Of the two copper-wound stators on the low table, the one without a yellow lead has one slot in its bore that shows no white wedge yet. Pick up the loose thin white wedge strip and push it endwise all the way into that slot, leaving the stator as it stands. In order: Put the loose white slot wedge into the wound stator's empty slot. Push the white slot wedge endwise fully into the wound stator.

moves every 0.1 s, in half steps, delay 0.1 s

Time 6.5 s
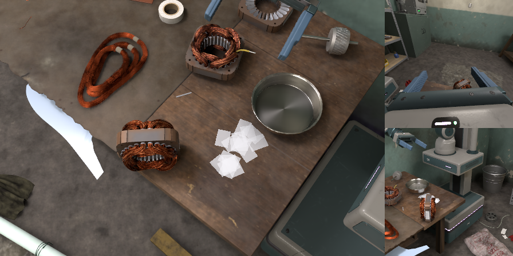C565 R520615342452528417412481544110e594532355

hold
R500502500502500501500
R500512500507496504500
R498532499519490508500
R498552499532484511500
R502570501544478518500
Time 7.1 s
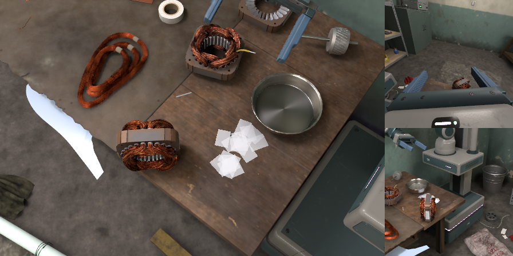C565 R520619342455534418411473538110e593533356

R502584507555468524500e485512511
R500594516564458529500e483514514
R497600526570450534500e477516512
R492600532574440540500e472516508
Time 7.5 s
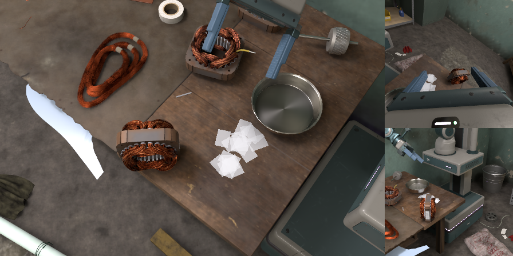C565 R520635343464556425413451505110e590535358

R485594540574432542500e472518508
R475584547575428544500e472518508
R465574549573424544500
R458558548569424541500
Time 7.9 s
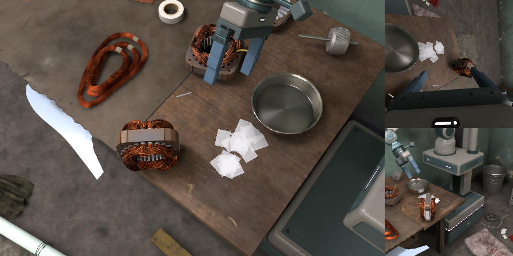C565 R516658353474584453453446430110e582541362

R452544543565428538500
R448532535557434534500
R449522528548442529500
R457512521538452523500
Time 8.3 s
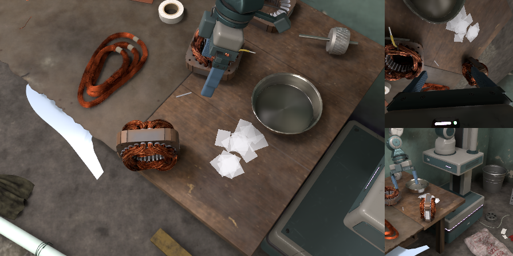C565 R506666361469592475504475403110e578544362

R467506512527466517500
R481504508518480510500
hold
R499498502
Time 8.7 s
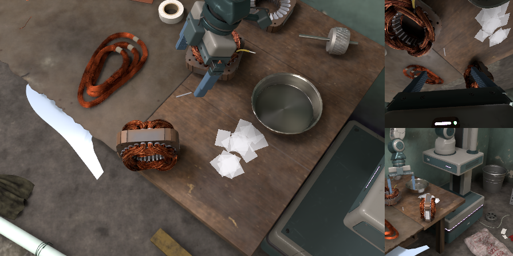C565 R499668364462591486532499405110e576546363

R500498500500500500500
hold
R500502500500500500460
R497508500501500498460
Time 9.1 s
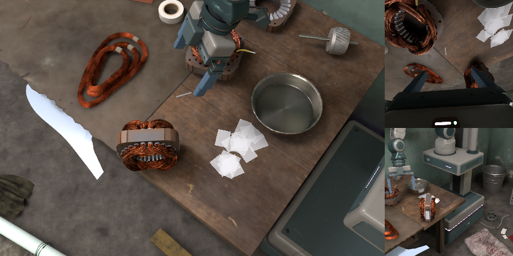C565 R499668364462591487533500406098e575546363

R494518501501500496460
R492532501502502491460
R489544504505502488460
R486556501506500484483
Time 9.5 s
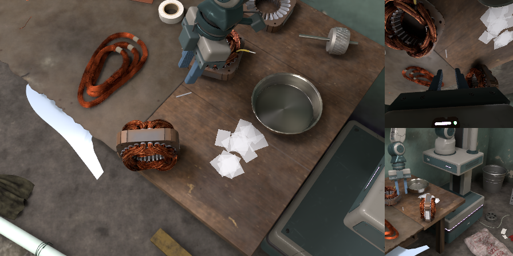C565 R497673364466593488533500405019e571548362

R486564504507500482500
R489562504507502482500
R493554502506502484500e442540463
R494542501505500488500e456532469
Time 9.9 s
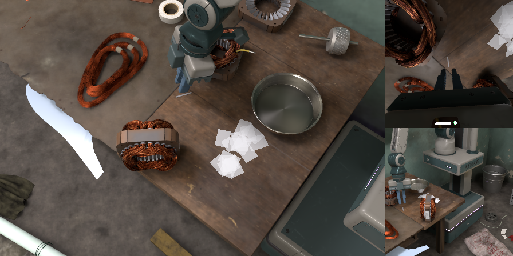C565 R495686365478597492532500405014e558557356

R497532500505500491500e470524480
R500516503e485512490
Re495504496
R501500498
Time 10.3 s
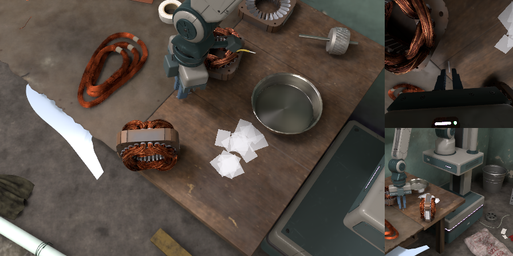C565 R494692365483598495532500405014e551562351

hold
hold
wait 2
R503506500
R504512501
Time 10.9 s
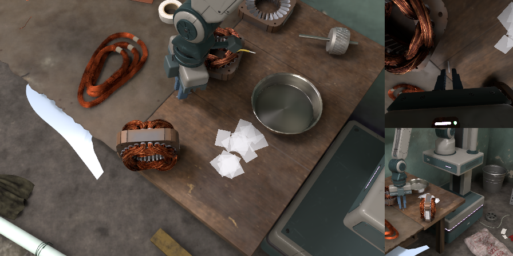C565 R494692365483598495532500405014e551562351

R503514500
R500512500
R500508500
R502504501
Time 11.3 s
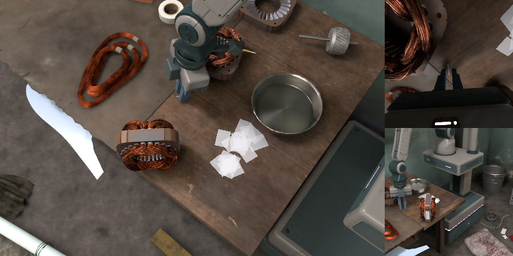C565 R495695365483598495532500405014e550564352

R502504501
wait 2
R502504501500500500496
hold
R502504501500500500497
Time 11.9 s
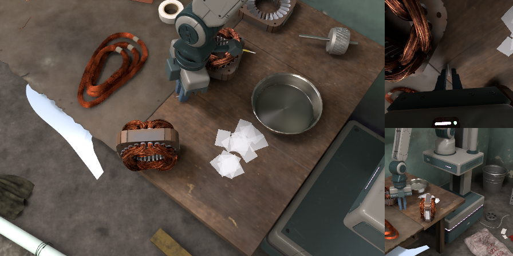C565 R495695365483598494532500405010e550564352

hold
R502504501501500498497
hold
R500504500
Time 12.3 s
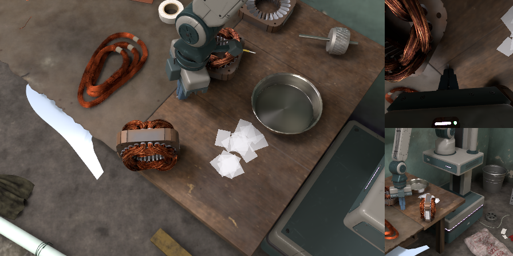C565 R495695365483598495532500405002e550564352

hold
hold
R501494498500500500505
R505484497
R510476490500494500500
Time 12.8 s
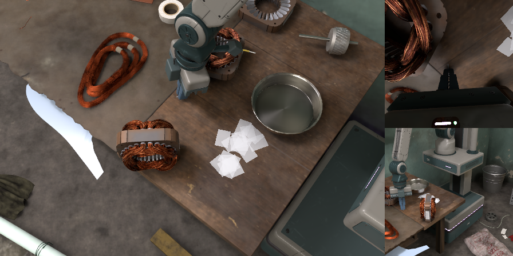C565 R495695365484599495532500405002e550563352

R514474486498488499500
R521474478498484499500
R527476470500480500500
R533476460500474500500
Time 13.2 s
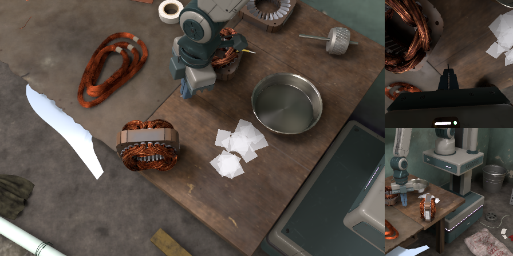C565 R498689362484599493539500408002e554558351

R538478451500468500500
R541480441500460500500
R545482433498456499500
R544486425498450499500
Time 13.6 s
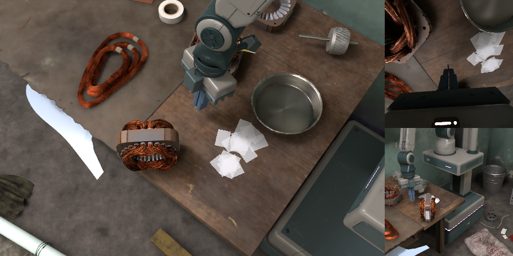C565 R507684349486599490563500422002e560550349

R542490418500446500500
R535496413500442500500
R531500412498442499500
R521504414498444499500
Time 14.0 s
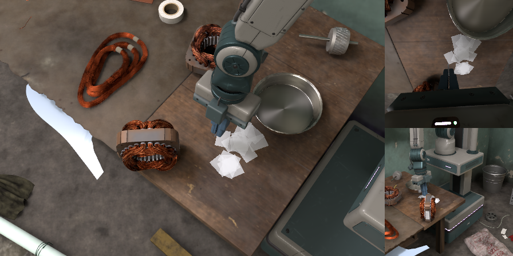C565 R516682332492599485589500454002e561547344

R512508419500448500500
R503514427500452500500
R496518435498456499500
R492520447498464499500
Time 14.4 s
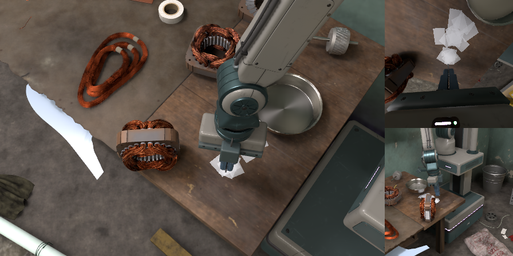C565 R518685315499599483600500491002e556550339

R489522457499470502500
R488522467499476502500
R491524477500480500500
R493522486500488500500
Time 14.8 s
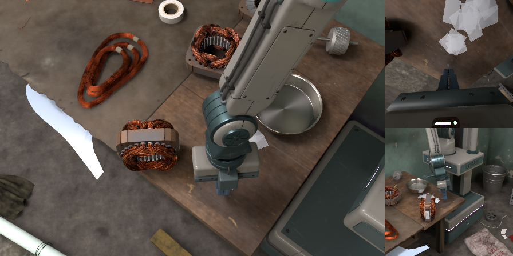C565 R516689307502598483599500510002e551554336

R498522493500492500500
R497516497
R498512499
R500508500
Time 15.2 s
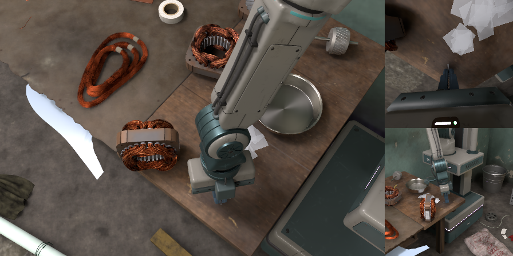C565 R515694305503598483598500518002e548558335

R502506501
R502506501
hold
R500502500
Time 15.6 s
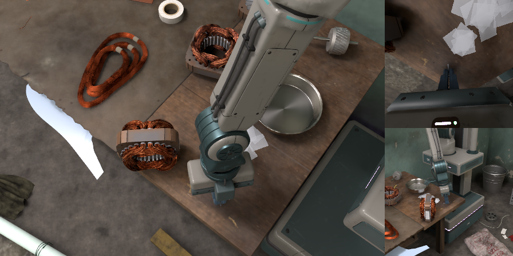C565 R515695305503598483598500517002e547559335

hold
hold
R500502500500500500512
hold
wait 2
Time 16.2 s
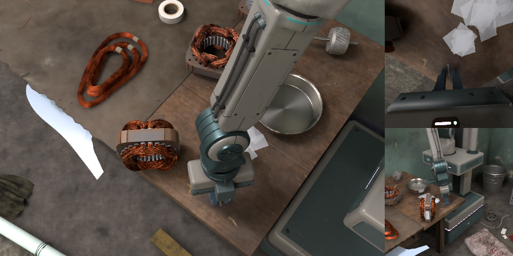C565 R515695305503599483598500517014e547559335

R500500500
R500494500
R500490500503500500500
R500492500509500502500
R500496500513500503500
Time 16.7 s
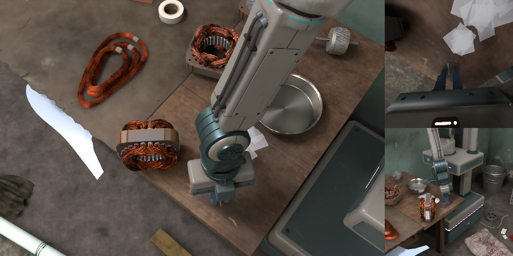C565 R515694305503599486598500517014e548557332

R500496500517500504500
R500494500523500503500
R500492500527500504500
R500492500532500505500
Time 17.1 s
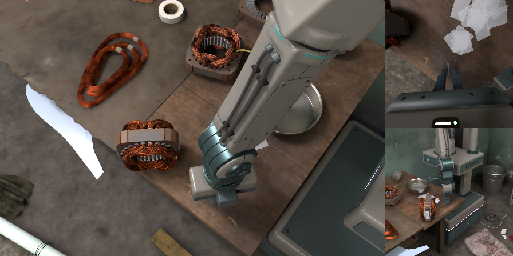C565 R515693305500600502598500517014e548554315

R500490500538500508500e522496353
R501490498543500507500
R501490498548500508500
R500490500549500509500
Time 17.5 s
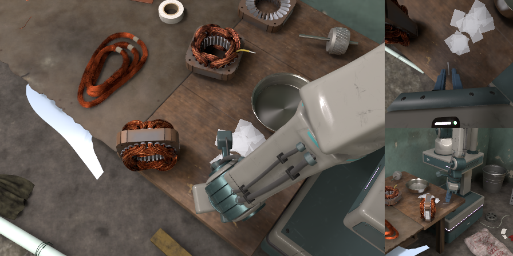C565 R515691305496596527599500517014e552553292

R498490496549500509500
R499492494549500509500
R501496496548500508500
R501500496543500507500
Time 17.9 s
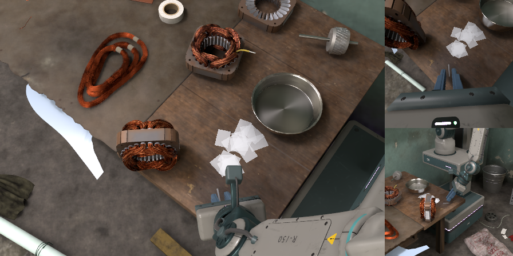C565 R515689303489578561599500517014e563566258

R500502497536498506500
R501502498529498506500
R501502498525500505500
R500504500520500504500
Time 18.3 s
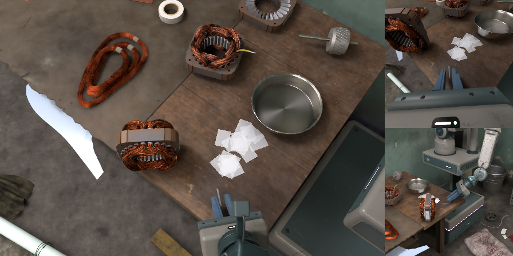C565 R515689303486563576598500518014e567576247

R500502500516500503500
R500500500512500502500
hold
hold
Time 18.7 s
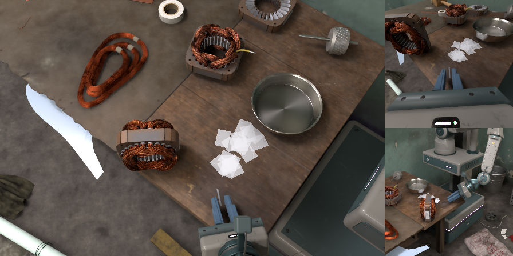C565 R515690303485555582598500517014e569583242

hold
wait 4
R500510503
R501520506
R500520503
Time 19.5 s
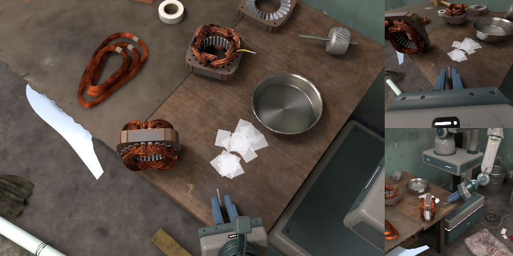C565 R515692303485555582598500517014e568585242

R500512500
R502508501
R500506503
R502506501
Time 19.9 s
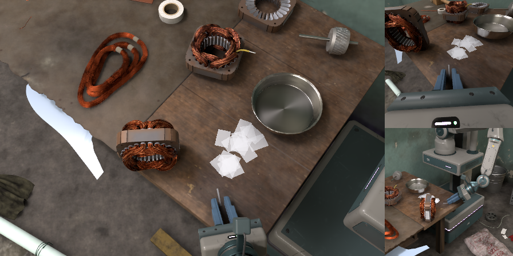C565 R515693303485555583598500517014e568586242

hold
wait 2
R502504501500500500496
hold
R499504502498500499497
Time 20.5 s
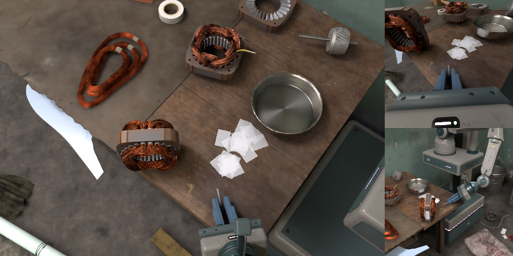C565 R515693303485554583598500517011e568587241

hold
R499504502498500499497
hold
hold
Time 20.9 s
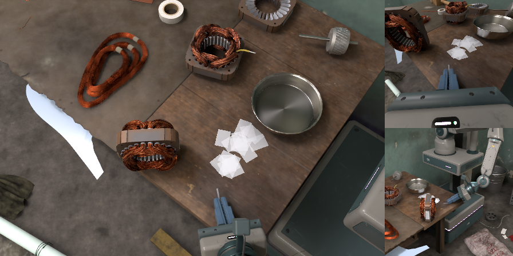C565 R515693303486554583598500517002e568587242

hold
R493492502500500497500
R483480502499502492500
R462470502501504483500
R441470503503504474500
R421474505505506465500e429516561
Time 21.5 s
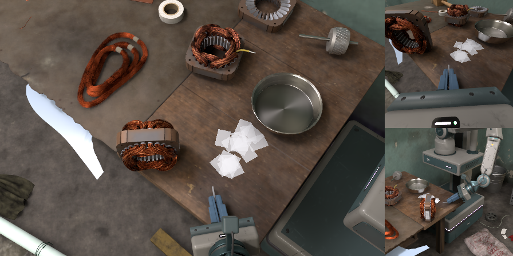C565 R509689304492554583598491516002e560584249

R410478506506508458500e420544566
R411486510506508458500e420562569
R423492515506508461500e432574564
R445500517504506470500e452572546
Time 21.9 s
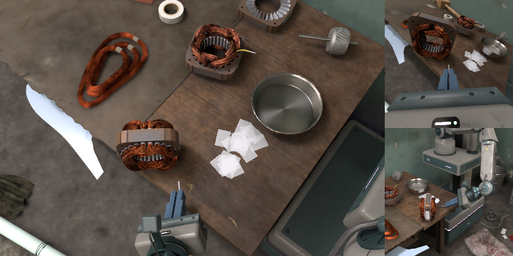C565 R491685305513550585592462509002e544595264

R466506516501504480500
R485504511500502490500
hold
hold
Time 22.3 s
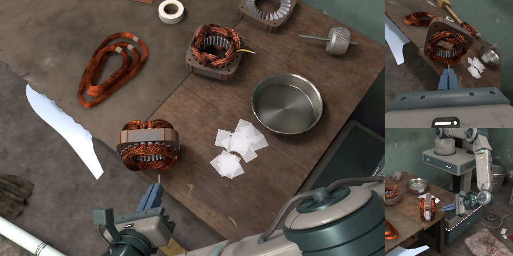C565 R484685308522547585586449506002e540603268

hold
hold
R502498501502498488500
R502498504500498474500
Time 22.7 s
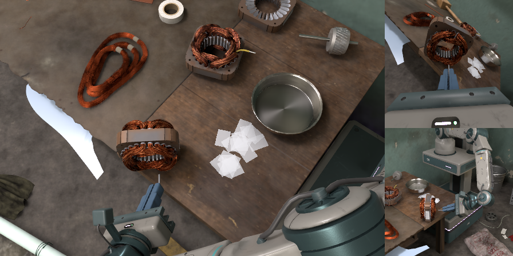C565 R485685308522547586586449506002e540603268

R505498507501500464500
R506496508502500460500
R505498509502500463500
R505498512500500469500
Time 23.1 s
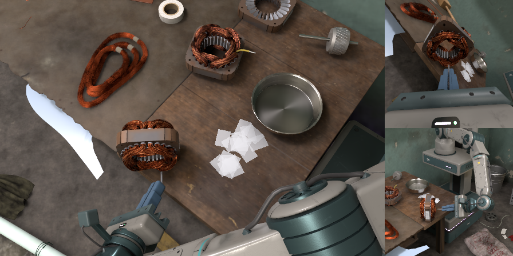C565 R485684309532539586569428506002e537610272

R504500517500500482500
R501500521
R499500523
R500500518
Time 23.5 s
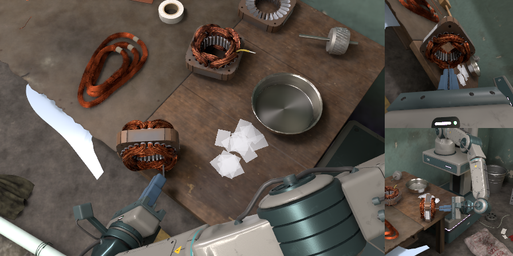C565 R486684313537535586561421506002e535613275

R501502514
R501502508
R499500504
hold
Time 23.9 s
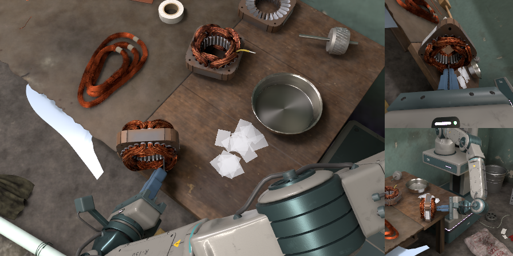C565 R486685316537535586561421506002e535613276

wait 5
R502500501
R503500503
R502498504
R501498506
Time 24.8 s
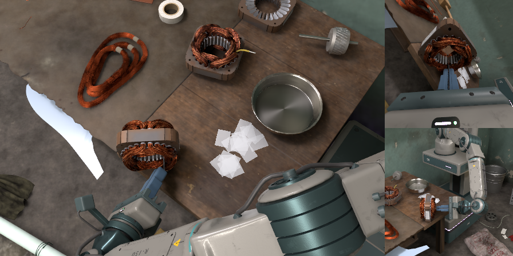C565 R486685316537535586561421506002e535612276

R501500508
R499500507
R499498504
R500498503
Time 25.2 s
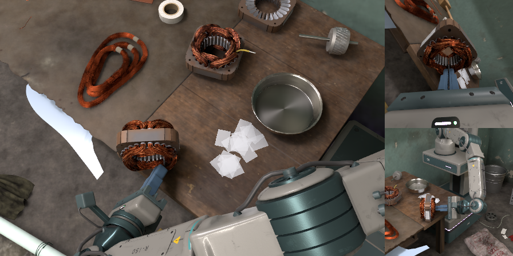C565 R486685317536535586561421506002e535612277

R500498503
R499500504
hold
hold
